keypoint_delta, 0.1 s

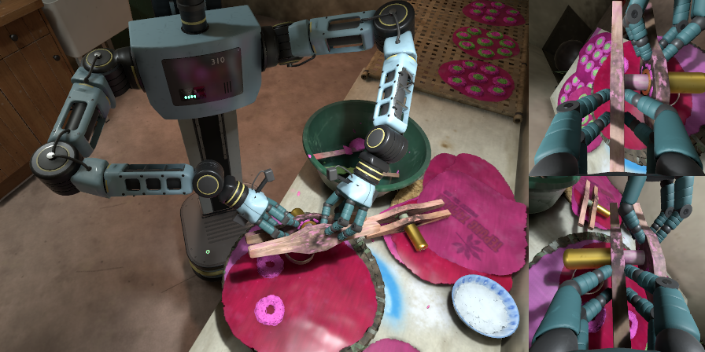R 51 690 405, 79 58 -20, 20 -56 -81, 10, tips 19 -11 130, 19 15 131, -19 16 131, -19 -11 130. L 152 665 381, -48 69 -55, -24 50 83, 11, tips 19 14 130, 19 -13 131, -19 -13 131, -19 14 130. Camera 917, 0 78 63, 100 1 0

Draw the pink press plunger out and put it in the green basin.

R499500500503493492499504509t500535474i500449447m500449449r500547453 L498493496504491484498500503t500464473i500549450m500549450r500451451
